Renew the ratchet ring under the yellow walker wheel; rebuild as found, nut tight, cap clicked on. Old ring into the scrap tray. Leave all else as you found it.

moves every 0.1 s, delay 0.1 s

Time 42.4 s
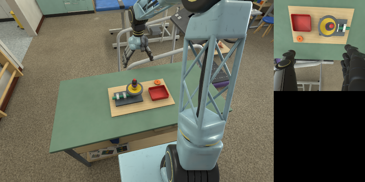C551 R503636427501600499402500479152t500408676i530590678m500590678r470590678e541513333 E487551

hold
Ri500503499r500503499
Ri500513494r500513494
Ri500520490r500520490
Ri500527483r500527483
Ri500521485r500521485
Ri500513489r500513489
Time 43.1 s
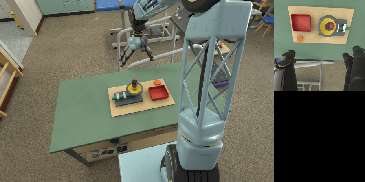C551 R503636427501600499402500479152t500407676i530615665m500590678r470615665e541513333 E487551

Ri500507494r500507494
hold
hold
R499501497500509500500t500504500m500497500
R498502492500522500500t500507500m500493500
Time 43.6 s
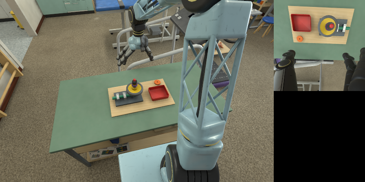C551 R503636427501600499402500479152t500408676i530625657m500590678r470625657e541513333 E487551

R497502488500535500500t500510500m500490500
R498502487500542501500t500510499m500490499
R498502488500545501500t500509499m500490499
R498503488500546502500t500508500m500490500
R497502488501546502500t500507500m500490500
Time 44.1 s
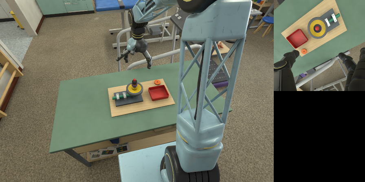C551 R502638421500600500410500544129t500422676i530625657m500574678r470625657e537511328 E487551

R498503488502545502500t500506500m500490500
R497502489502544501500t500507500m500489500
R497502489501543501500t500507500m500489500
R497502489501542501500t500508499m500489500
R498503489502541501500t500509500m500489500
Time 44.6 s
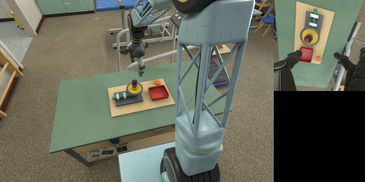C551 R501639415498600504469496595103t500431676i530625657m500558678r470625657e532508321 E487551

R498502489502540500500t500509500m500489500
R497502489502540500500t500509500m500488500
R497503490502540499500t500509500m500488500
R497503490501540499500t500509500m500488500
R497502490501539499500t500509500m500489500
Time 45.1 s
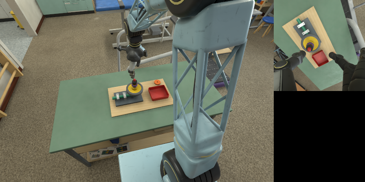C551 R500640410503600507539492592073t500444676i530625657m500540678r470625657e528506315 E487551

R497502490501539499500t500510500m500489500
R497502490501539499500t500511500m500488500
R497503490501540499500t500511500m500495500
R497505490501539499500t500512500m500495500
R497507490500535499500t500512500m500496500
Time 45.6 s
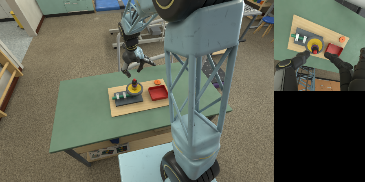C551 R499642405509599505589490545045t500458676i530625657m500526678r470625657e522506313 E487551

R498510491500522499500t500512500m500497500
R499512492t500512500
R499512494t500509497i500497503m500486495r500497503
R499511497t500501500i500500501m500499500r500500501
R499508500t500502500m500503501
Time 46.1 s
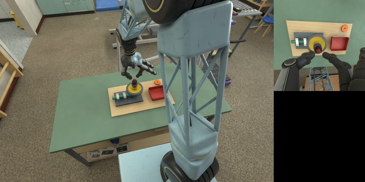C551 R498647401511599503597488520019t500474675i530624658m500516676r470624658e518507313 E487551

R500504500
R501501499m500503501
Ri500501499r500501499
hold
R500500500
hold
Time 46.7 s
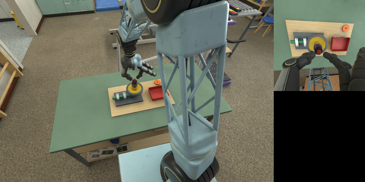C551 R498649401511599503597488521024t500475676i530623658m500522678r470623658e518507314 E487551

hold
Rr500502498
Ri500502498
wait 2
R501504500
R502508500
R502511500
R501510500
R500507499
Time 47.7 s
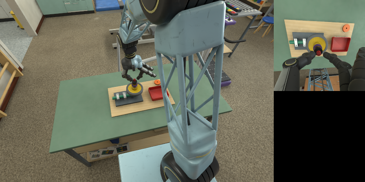C551 R498651401511599503597488521024t500475676i530623659m500522678r470623659e517508315 E487551

R500504499
R500502500
R500501500
hold
hold
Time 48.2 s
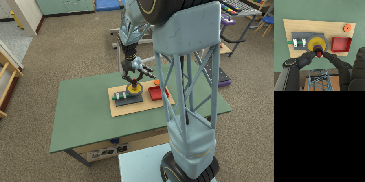C551 R498654401511599502597488521024t500475676i530623659m500522678r470623659e516509317 E487551

Rt500503500i500502498m500496500r500502498
Rt500504500m500495500
Rt500504500m500495500
Rt500505500m500495500
Rt500505500m500495500
Rt500506500m500499500
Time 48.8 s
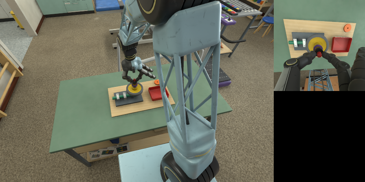C551 R498654401511599503597489521017t500477676i530622659m500517678r470622659e516509316 E487551

Rt500507499
Rt500507499
Rt500508499
hold
Rt500502499m500497499
Rt500515493i500501499m500476489r500501499
Rt500528485i500497502m500457475r500497502
Rt500537477i500494505m500446461r500494505
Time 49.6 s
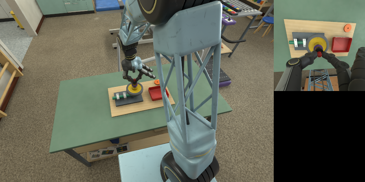C551 R498653401511599503597489521010t500483676i530621660m500516678r470621660e517508316 E487551

Ri500493506m500447462r500493506
Rt500536479i500494504r500494504
Rt500535479i500495503r500495503
Ri500495503r500495503
Ri500493504r500493504
Ri500492504r500492504
hold
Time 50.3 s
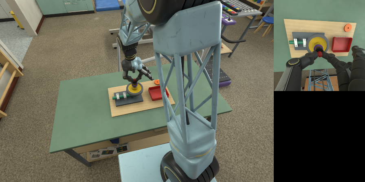C551 R498653401511599502597489521008t500484675i530607670m500516678r470607670e517508316 E487551

Ri500494503r500494503
R501497501i500493503r500493503
R501494501
R500491501
R500488501500500500500
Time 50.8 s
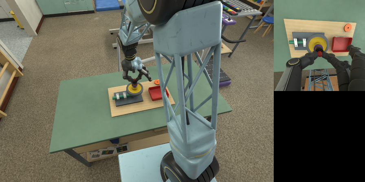C551 R498653400511599502597489521008t500484675i530596676m500515678r470596676e517508316 E487551

R501489501
R500495501t500529483m500457468
hold
R500499500t500495504i500530481m500504504r500530481
Rt500497504m500501504
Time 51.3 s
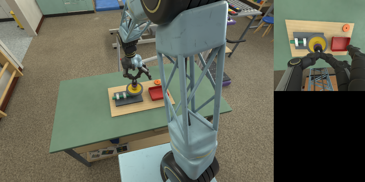C551 R498650401511599502597489521000t500491672i530595676m500507675r470595676e518508314 E487551

Rt500499503
Rt500503501m500497501
Rt500503500m500498500
Rt500497500m500504500
Rt500490500m500511499
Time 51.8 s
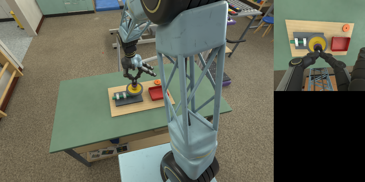C551 R498649401511599502597489521000t500489677i530624657m500509679r470624657e518508314 E487551

Rt500487499m500513499
hold
Rm500505500
hold
hold
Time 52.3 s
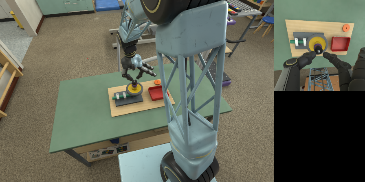C551 R498650401511599502597489521023t500476676i530625657m500522678r470625657e518508314 E487551

R500499500
R500498500
R500497500
R500497500
R500497500
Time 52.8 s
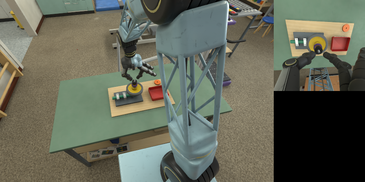C551 R498649401511599502597489521024t500475676i530625657m500522678r470625657e518507314 E487551

hold
hold
hold
hold
hold
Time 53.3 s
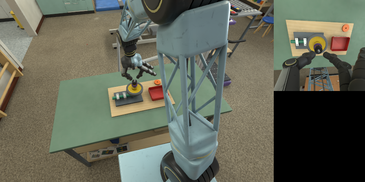C551 R498648401511599502597489521024t500475676i530625657m500522678r470625657e518507314 E487551

hold
hold
hold
hold
hold
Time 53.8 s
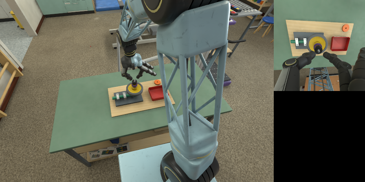C551 R498648401511599502597489521024t500475676i530625657m500522678r470625657e518507314 E487551

hold
hold
hold
hold
hold
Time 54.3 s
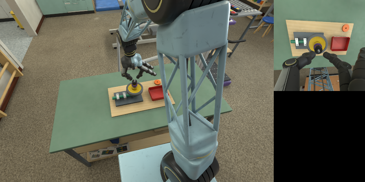C551 R498648401511599502597489521024t500475676i530625657m500522678r470625657e518507314 E487551

hold
hold
hold
hold
hold
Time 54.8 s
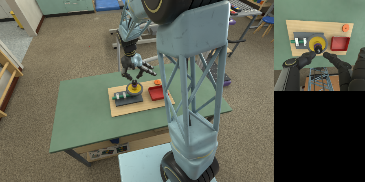C551 R498648401511599502597489521024t500475676i530625657m500522678r470625657e518507314 E487551

hold
hold
hold
hold
hold
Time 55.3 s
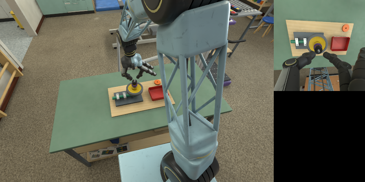C551 R498648401511599502597489521024t500475676i530625657m500522678r470625657e518507314 E487551

hold
hold
hold
E511500
E534499
E566497
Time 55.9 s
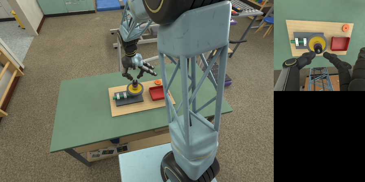C551 R500648401511599502598489519024t500475676i530625657m500522678r470625657e519507313 E488551

E600495
E629494
E651494
E661493
E661493
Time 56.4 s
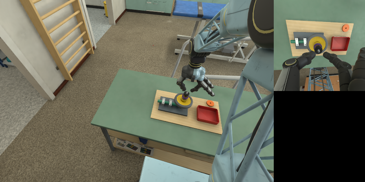C550 R590649375510599496593489464024t500475676i530625657m500522678r470625657e560508291 E521550

E650493
E629494
E599496
E563497
hold
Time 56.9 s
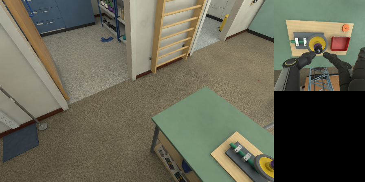C548 R661649284505599490548489413024t500475676i530625657m500522678r470625657e583508239 E561548

hold
hold
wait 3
E501500
E511501
E533501
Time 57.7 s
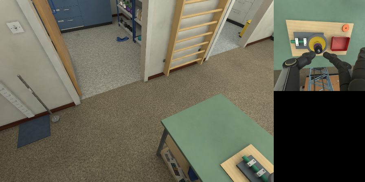C547 R664649271505599490541489409024t500475676i530625657m500522678r470625657e584508233 E565548

E563502
E596502
E626503
E648503
E662504
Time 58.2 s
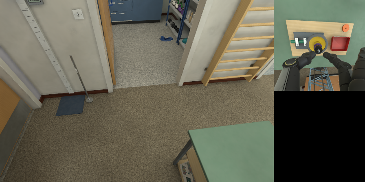C548 R667649205500599489502489401024t500475676i530625657m500522678r470625657e577508200 E588549

E667504
E662504
E647503
E623503
E592502
